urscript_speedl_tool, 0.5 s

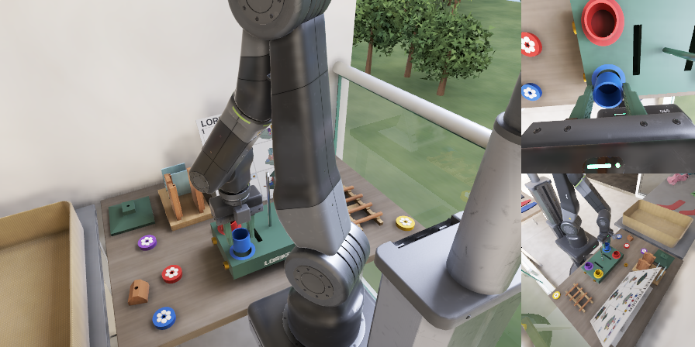R -83 608 619, 0 100 0, 91 0 41, 43. Base. Camera 738, -3 57 82, 100 6 0

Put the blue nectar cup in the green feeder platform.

speedl(in_tool([-0.003, 0.001, 0.022, 0.00, 0.00, 0.00]), a=5)
rq_move(178)
set_base([0.000, 0.000, 0.000])
